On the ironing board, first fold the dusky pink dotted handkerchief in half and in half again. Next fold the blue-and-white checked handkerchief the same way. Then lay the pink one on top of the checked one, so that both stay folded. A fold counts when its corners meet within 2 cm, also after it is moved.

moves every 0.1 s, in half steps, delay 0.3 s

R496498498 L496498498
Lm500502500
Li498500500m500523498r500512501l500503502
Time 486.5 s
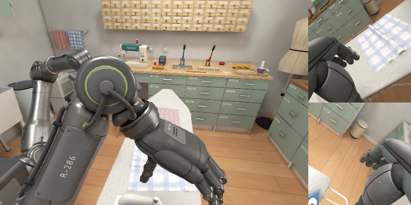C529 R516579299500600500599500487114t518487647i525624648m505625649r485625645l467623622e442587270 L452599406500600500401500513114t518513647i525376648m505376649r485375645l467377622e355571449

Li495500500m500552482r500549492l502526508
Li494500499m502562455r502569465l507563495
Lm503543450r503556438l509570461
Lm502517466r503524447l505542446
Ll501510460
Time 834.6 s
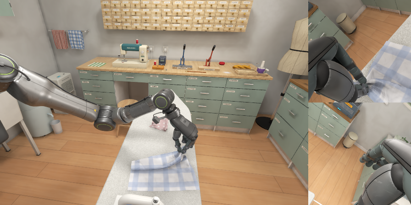C529 R516479299500600500599500487114t518487647i525624648m505625649r485625645l467623622e443488270 L536633373497600501412497548000t518458648i520442649m507447575r488449567l474451561e442616409

L508518427508536508500
L505526434506532507500
L501530444505528504500
L501532454504520502500
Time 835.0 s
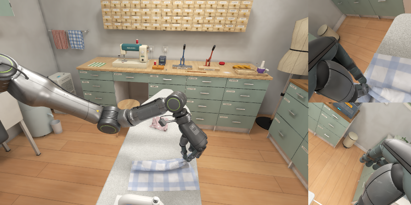C529 R516479299500600500599500487114t518487647i525624648m505625649r485625645l467623622e442488270 L540633361493600506426490566000t518458648i520442649m507447575r488449567l474451561e451610398

L500534465502514501500
L499536473502510501500
L499534478500508500500
L498526484
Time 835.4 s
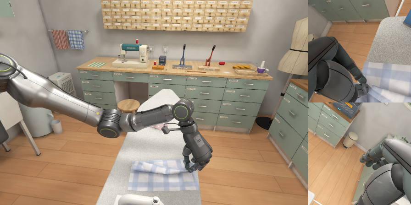C529 R516479299500600500599500487114t518487647i525624648m505625649r485625645l467623622e442488270 L540638353491599510436487576000t518458648i520442649m507447575r488449567l474451561e454609389

hold
hold
L496498498
hold
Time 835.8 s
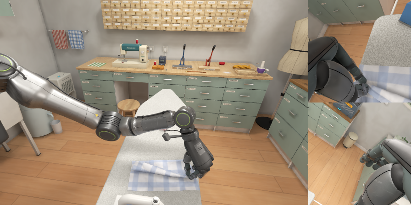C529 R516479299500600500599500487114t518487647i525624648m505625649r485625645l467623622e442488270 L541643350491599511440486578000t517458648i520442649m507447575r488449567l474451561e454609386

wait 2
L497498497
L498498495t501490497i501507497m500501503r500501502l501501502
L500498491t501498499i500495500m500502508r501504504l501502507
L500498491t500503500i498486501m500500509r500502510l501502506
L500498491i498486501m500500507r500501508l500501503
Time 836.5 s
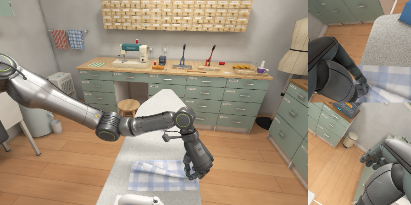C529 R516479299500600500599500487114t518487647i525624648m505625649r485625645l467623622e442488270 L541644350491599511440486578000t517458648i520442649m507447575r488449567l474451561e454610385

L500498491t500504501m500500506r500500505l500500502
Li499497500r500500503l500500502
L498494495
L496476498l500500502
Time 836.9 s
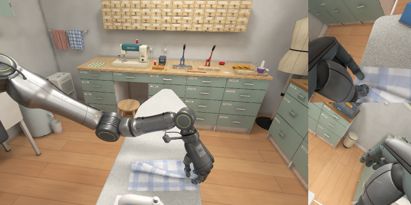C529 R516479299500600500599500487114t518487647i525624648m505625649r485625645l467623622e442488270 L541644349491599511440486578004t517460647i518428650m508448585r488452577l474453567e454610385

L495454502500502500500
L486444511498510499500l501500502
L476448520496520498500
L461464533493534497500
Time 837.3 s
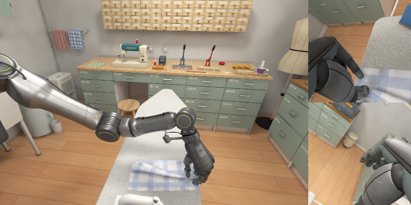C529 R516479299500600500599500487114t518487647i525624648m505625649r485625645l467623622e442488270 L541643348491599510440486578006t518461648i518427649m508448588r488452579l474453569e454609384

L452478544491542496500
L444488552490548498500
L442492557488552497500
L442492557488552497500
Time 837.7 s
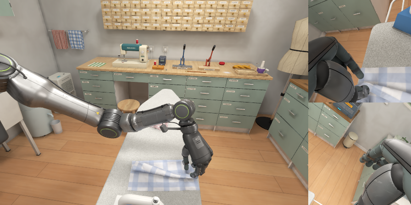C529 R516479299500600500599500487114t518487647i525624648m505625649r485625645l467623622e442488270 L538636351494599509449489585006t518461648i518427649m508448588r488452579l475453571e455608388

L440492557488552497500
L446492553488548497500
L451494546490542498500
L467494531494530499500
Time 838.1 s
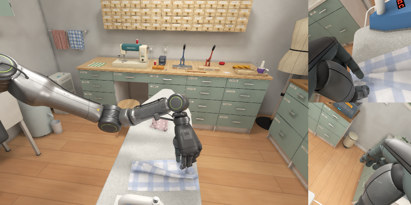C529 R516479299500600500599500487114t518487647i525624648m505625649r485625645l467623622e442488270 L529635360498600505473495596006t518461648i518427649m508448588r488452579l475453571e452609399

hold
hold
L496498500
hold
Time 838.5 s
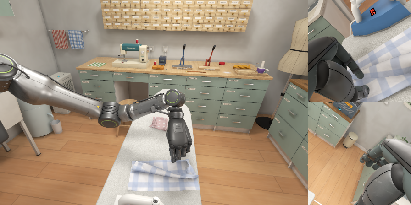C529 R516479299500600500599500487114t518487647i525624648m505625649r485625645l467623622e442488270 L523634366501600500494500600006t518461648i518427649m508448588r488452579l475453571e449609407

hold
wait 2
L476504500500504500500
L452510500498508499500
L427518503497512501500
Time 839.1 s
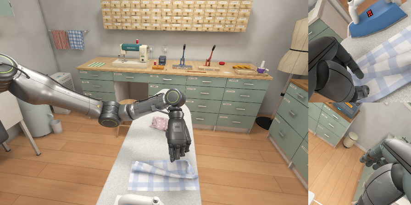C529 R516479299500600500599500487114t518487647i525624648m505625649r485625645l467623622e442488270 L522634367500600500496500600006t518461648i518427649m508448588r488452579l475453571e449609407

L418520503496514500500
L430526504
L451530502497508501500
L474534499
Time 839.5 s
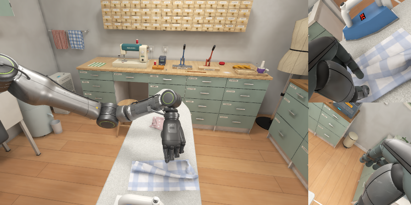C529 R516479299500600500599500487114t518487647i525624648m505625649r485625645l467623622e442488270 L516636367500600499500501600006t518461648i518427649m508448588r488452579l475453571e445612409

L486536496
L493538497
L496534498
L496524498
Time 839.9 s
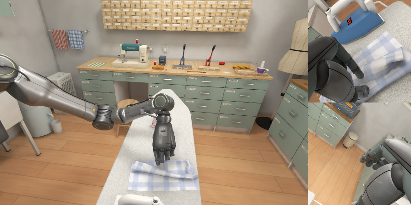C529 R516479299500600500599500487114t518487647i525624648m505625649r485625645l467623622e442488270 L508641367500600498504502600006t518461648i518427649m508448588r488452579l475453571e439617412

hold
hold
hold
L498500499
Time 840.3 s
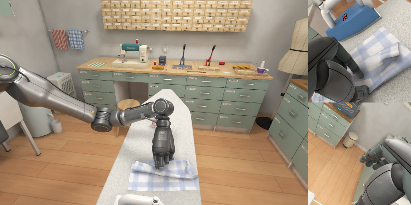C529 R516479299500600500599500487114t518487647i525624648m505625649r485625645l467623622e442488270 L508646367500600498504502600006t518461648i518427649m508448588r488452579l475453571e437620411

hold
Lt501501500i500498500
L497500497t500505500i499494500
L497500492t500510500i499490500
L498498490t500515500i499485500
L498498490t501519500i500483499
L498498490t501521499i501482498
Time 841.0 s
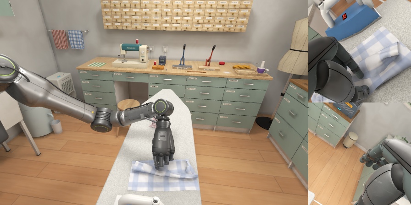C529 R516479299500600500599500487114t518487647i525624648m505625649r485625645l467623622e442488270 L508646367500600498504502600007t518462648i518426649m508448588r488452579l475453571e437620411

L498498490t500521499i500488500
L496498489t500519499
L496498489t500517498i500496501
L496498489t500515498i500494500
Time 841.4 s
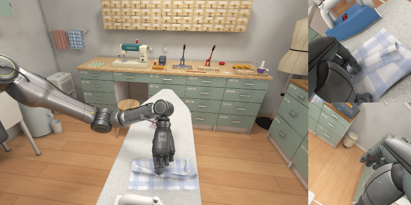C529 R516479299500600500599500487114t518487647i525624648m505625649r485625645l467623622e442488270 L508646366500600498504502600036t518481647i518406648m508448588r488452579l475453571e437620410

L498498490t500503501i500492500
L498498490t500498502i500490500
L498496490500502500500t501500502i500490500
L496496489t500505501i500490500
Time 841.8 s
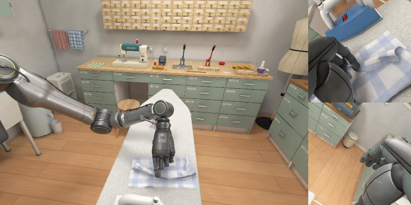C529 R516479299500600500599500487114t518487647i525624648m505625649r485625645l467623622e442488270 L508646365500600498504502600063t518504645i518397649m508448588r488452579l475453571e437621409

L496496489t499509499i500490499
L496498489t499507499i500493499
L496498489
L496498489t500501500
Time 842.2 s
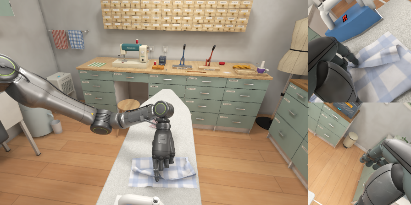C529 R516479299500600500599500487114t518487647i525624648m505625649r485625645l467623622e442488270 L508646363500600498505502600073t519506648i518383649m508448588r488452579l475453571e437621408

L496498489
L496498489
L498496490
L498496490
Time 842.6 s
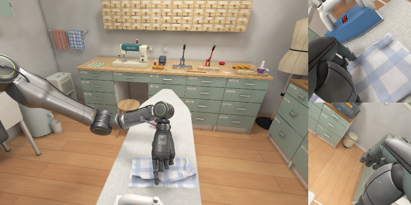C529 R516479299500600500599500487114t518487647i525624648m505625649r485625645l467623622e442488270 L507646362499600498505502600083t518513647i518376648m508448588r488452579l475453571e437621407

L498496490
L496498489
L496498489
L496498489
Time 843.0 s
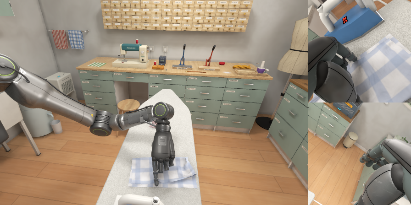C529 R516479299500600500599500487114t518487647i525624648m505625649r485625645l467623622e442488270 L507646361499600498505502600083t518513647i518376648m508448588r488452579l475453571e438622406

L498498490500502500500
L498498490
L498498490
L496498489
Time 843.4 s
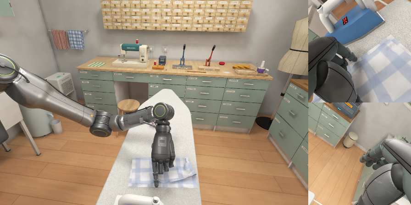C529 R516479299500600500599500487114t518487647i525624648m505625649r485625645l467623622e442488270 L507646359500600498505502600083t518513647i518376648m508448588r488452579l475453571e438622405

L496498489
L496498489
L498498490
L498498490
